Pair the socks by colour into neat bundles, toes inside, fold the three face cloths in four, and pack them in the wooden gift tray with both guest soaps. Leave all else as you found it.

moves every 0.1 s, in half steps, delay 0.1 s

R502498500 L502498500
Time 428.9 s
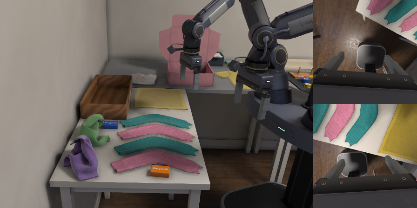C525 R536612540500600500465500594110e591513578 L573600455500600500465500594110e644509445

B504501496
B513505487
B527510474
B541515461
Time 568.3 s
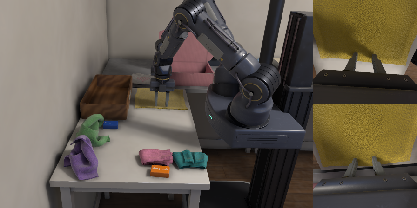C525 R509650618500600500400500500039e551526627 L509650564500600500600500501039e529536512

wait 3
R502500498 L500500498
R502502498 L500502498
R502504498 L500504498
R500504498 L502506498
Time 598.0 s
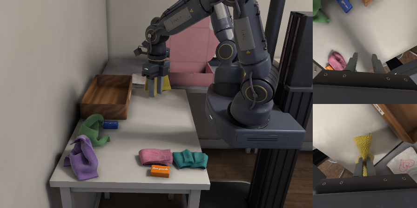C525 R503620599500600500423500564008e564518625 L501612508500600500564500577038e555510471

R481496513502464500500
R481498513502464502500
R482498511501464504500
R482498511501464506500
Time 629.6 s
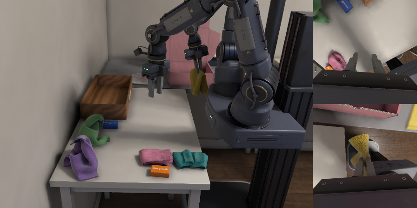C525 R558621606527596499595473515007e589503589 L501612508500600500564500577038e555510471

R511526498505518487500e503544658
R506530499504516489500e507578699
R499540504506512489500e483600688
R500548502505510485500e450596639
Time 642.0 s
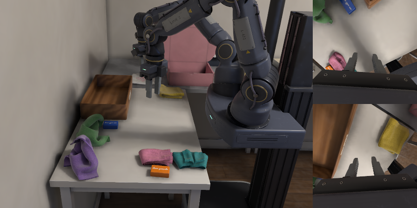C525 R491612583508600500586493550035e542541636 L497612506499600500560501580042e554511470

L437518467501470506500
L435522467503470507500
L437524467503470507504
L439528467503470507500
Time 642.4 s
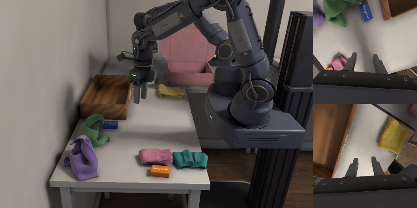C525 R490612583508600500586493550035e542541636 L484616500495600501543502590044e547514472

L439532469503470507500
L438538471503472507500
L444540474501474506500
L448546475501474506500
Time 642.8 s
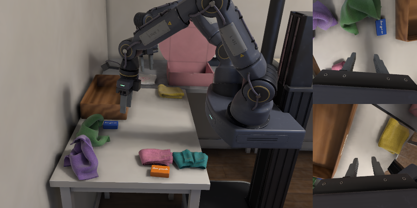C525 R490612583508600500586493550035e542541636 L471623494490600501522501597048e538519473

L453550478503476507500
L461550482503480505500
L466546485504484503503
L477534491502490502500
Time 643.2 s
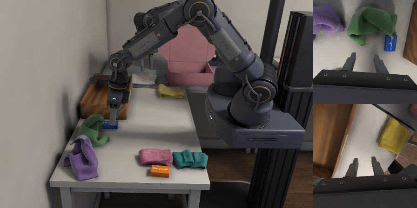C525 R490612583508600500586493550035e542541636 L461633489487599500505500600048e530527475

L489520496502494502500
hold
L500500498
hold
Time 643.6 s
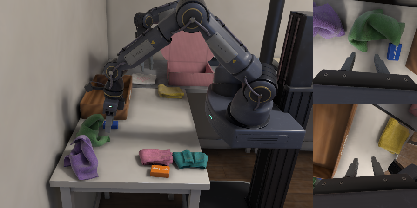C525 R491612583508600500586493550035e542541636 L458638488486599501500499600051e526531475

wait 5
L502500500
hold
L504498501
L502498500
L502498500
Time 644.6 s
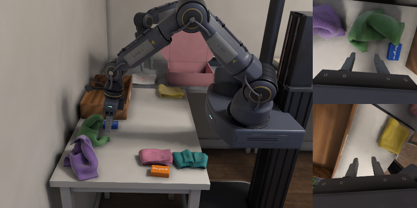C525 R490612583508600500586493550035e542541636 L458638488486599501500499600051e526531475

hold
L502502498
L500506498500500500496
L498516500498500498500
L498524500498500498492
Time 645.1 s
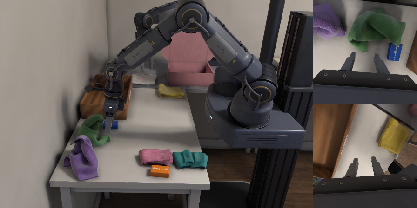C525 R491612583508600500586493550035e542541636 L458639488486599501500499600051e526531475

L498530500
L496532497500500498500
L496530499
L496528499500500498497
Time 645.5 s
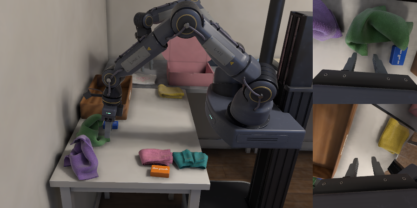C525 R491612583508600500586493550035e542541636 L457646488488599500500500600043e522535476

L498520500500498498500
L500512498
hold
hold
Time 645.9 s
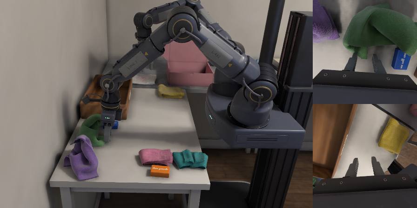C525 R490612583508600500586493550035e542541636 L456650488489599500499500600040e520539477

hold
L500500500
L500502500
L502504500
L502504498
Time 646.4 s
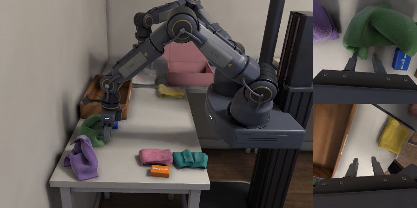C525 R490612583508600500586493550035e542541636 L456650488489599500499500600040e519539477

L502504498
L500504498
L500504500500500500495
hold
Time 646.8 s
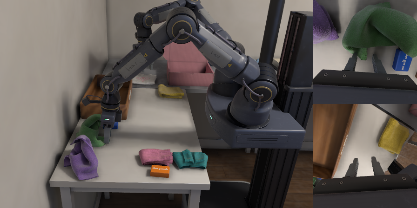C525 R491612583508600500586493550035e542541636 L456651488489599500499500600040e519540477

R500498498
L502504498
L502504500
hold
L502504500500502500495
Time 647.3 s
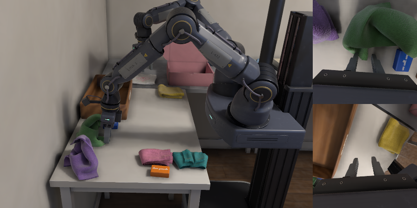C525 R490612583508600500586493550035e542541635 L456651488489599500499500600035e519540477

hold
L502502500500500498495
hold
L502504500502500500495
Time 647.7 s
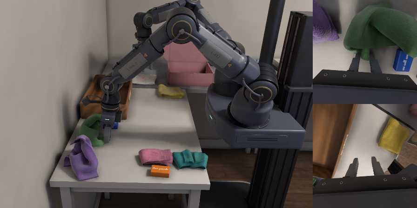C525 R490612583508600500586493550035e542541635 L456651488489599499500501600025e519540477

hold
hold
hold
L504504503500500498495
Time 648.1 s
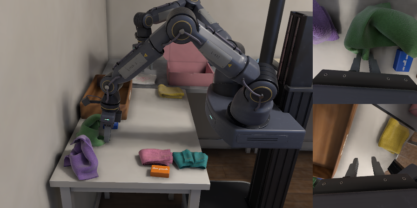C525 R490612583508600500586493550035e542541635 L455651488489599499500500600020e519540477

hold
hold
hold
L504504501502500500494
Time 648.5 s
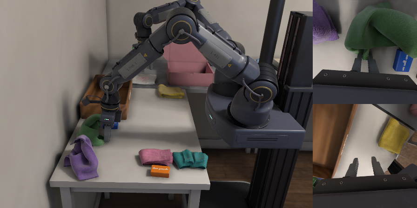C525 R490612583508600500586493550035e542541635 L455651488489599499500501600016e519540477

hold
hold
hold
L504504501500500498494
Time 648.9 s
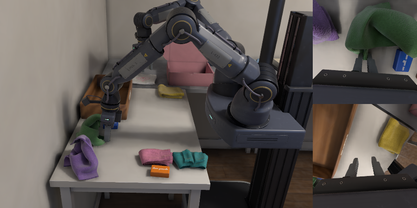C525 R490612583508600500586493550035e542541635 L455651488489599500499500600012e519540477

L504504501500500498494
hold
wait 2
L504504501500500500490
hold
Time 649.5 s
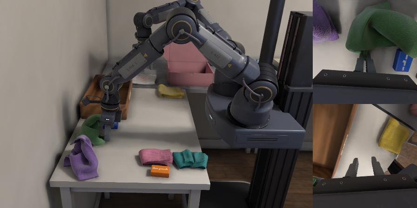C525 R490612583508600500586493550035e542541635 L455651488489599500499500600006e519540477

hold
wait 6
R502498498498500502500 L502496500
R503498496494502501500e504508509 L502488498501502496500
R505496495489506504500e511510515 L502470498
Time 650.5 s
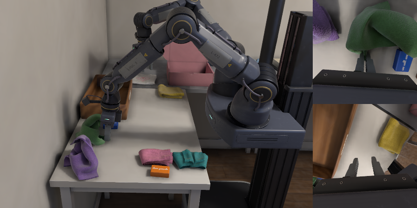C525 R490612583508600500586493550035e542541636 L455651488489599499499501600004e519539477

R505496493485508505500 L499452496501502496500
R506494491482510507500 L499438496501504496500
R504496491480512506500 L499432496501508496500
R504496489478512506500 L501428496501510496500
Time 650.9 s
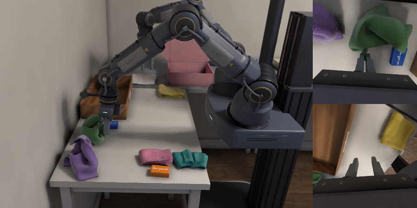C525 R491611582505599490589501546035e546542639 L455643487492600500501500600004e522536475

R504496489479512504500 L501428496498510498500
R505496487477512502500 L500428498498512500500
R505496487478512500500 L500426498500516500500
R505496487478512500500e512522523 L502426498500524502500
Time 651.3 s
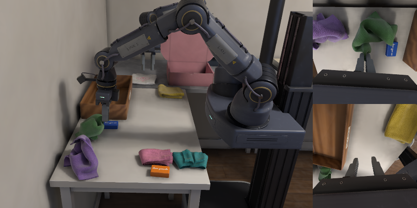C525 R491611579500597474593509537035e551543644 L455628487494600500509500600004e526531474

R505496487480510498503e510526522 L500428498499528504500
R505496487480510496500 L502430500497532504500
R505496485479510494504 L502432498497534504500
R505496485479510494500 L502434498499536506500
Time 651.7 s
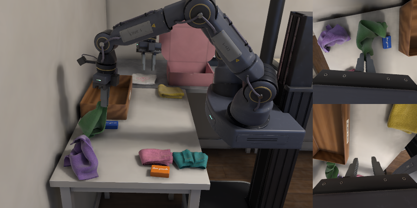C525 R492610577499592462595513529035e554547648 L455615487492600501524501597004e532526471

R505498487479508494500 L502436498499536506500
R505496485478506496500 L502436498499534506500
R503494484478508496500 L504432499499536506500
R506496483479508494500 L508430500500536508500
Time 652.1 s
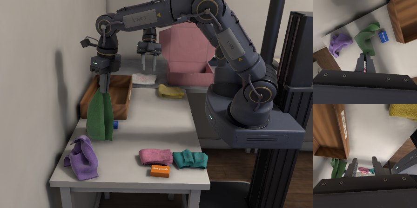C525 R493610574500584446597512520039e556552651 L455599487488599502550504586004e536522469

R506496483477506493503e502540519 L512428502500534510500
R506496483477506493500e502544519 L515428505502534511500
R505496485476506495504 L519432506502534511500
R506496483477506493500 L523434507502534513500
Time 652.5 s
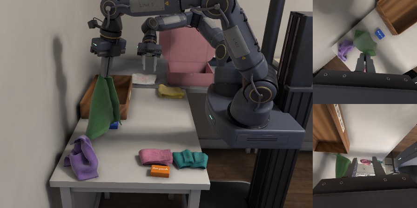C525 R493609571501575433599510513039e557559655 L457585487483598506570508571004e543518465

R504496482479506494500 L527436507502534513500
R504496480479506494500 L531442508504534513500
R506496481477506493503 L535448511504534513500
R506496481477506493500 L542458515504534511500
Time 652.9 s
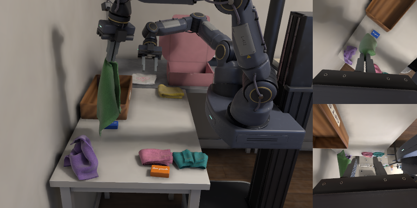C525 R494609567501563422599507507043e557567657 L462572489476596513584514552004e552514461

R504496480479506494500e502546511 L549464520502532511500
R504496480478504496500 L556468526502532511500
R506494483480504496500 L559470532504530509500
R505496485482502496500 L561476533505528507500
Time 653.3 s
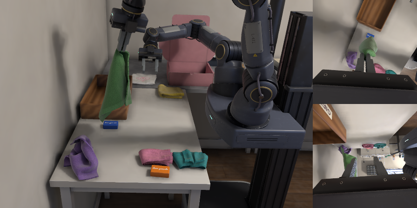C525 R494608563501549413600503503046e558576660 L471564493472594520592521532004e563510457

R503496484484502497503 L563480533503524505500
R503496484484502497500 L562486535503522505500
R505496487486500497500 L562488537503520505500
R504498489488500500500 L557490532503518505500
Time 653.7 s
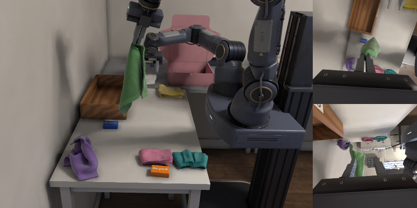C525 R495607560500538408600501501046e558583660 L484560501472592528596524516004e573508455

R504498491490500500500 L550494526504514503500
R504498493494500499500 L537496520502510500500
R501498494496500499500 L524498513500508500500
hold
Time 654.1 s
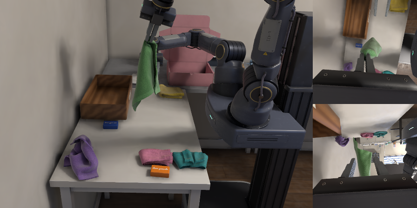C525 R496607558501532405600500501049e558587660 L494559507473591532596526506004e580507454

hold
L502498498
hold
hold
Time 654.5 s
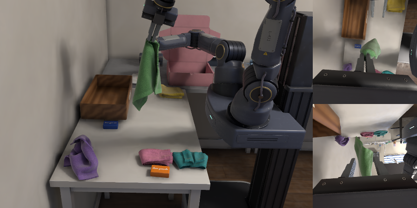C525 R495607558501531405600500501049e558588660 L495559508474591532596526505004e580507453

hold
hold
hold
hold
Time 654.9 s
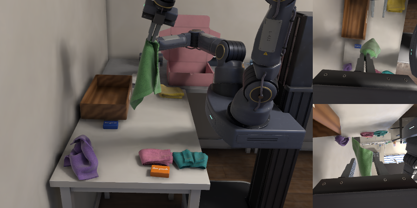C525 R495607558501531405600500501049e558588660 L495559508474591532596526505004e580507453

R502498498 L502498498502498500500
R505498497500502500500 L502498500502492498500
R505498495500504500500 L502498500501484494500
R505500495500506500500 L502498500502478492500
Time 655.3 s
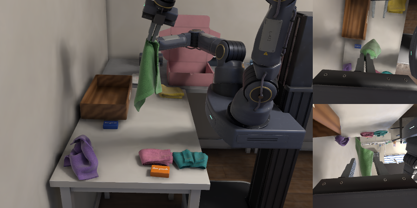C525 R495607558500531405600500500049e558588660 L495559508473591533596525507004e581507453

R505500495498508500500 L502498500504472491500
R505498495498510500500 L504498501504466489500
R507498493498508500500 L504498503504464489500
R505498493500508502497e511502504 L504498503504464489500
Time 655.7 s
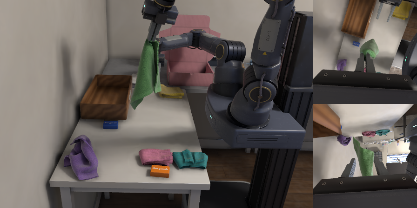C525 R496607557495530405600499495049e561588661 L495558508474592529595519527004e580507454

R506498491500510502500e513502505 L502498502505464487500
R506498491498510500500e513502505 L502498502505464487500
R508498491498508500500e511496504 L504496503504464489500
R507500493498508500500e511496504 L504498503506462489500
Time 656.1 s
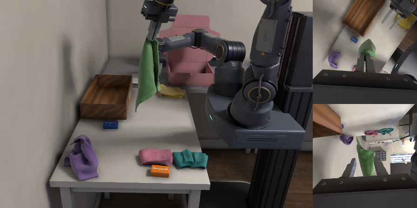C525 R497607556489529405599500488046e563588662 L495558509475593525586509550004e578507455

R507498493500510500500e515500505 L504498503506462489500
R506498491500510500500e509498504 L504498501504464489500
R506498491498510502500e509496504 L502498500504464489500
R506500491498510502497e510492502 L502498502506464489500
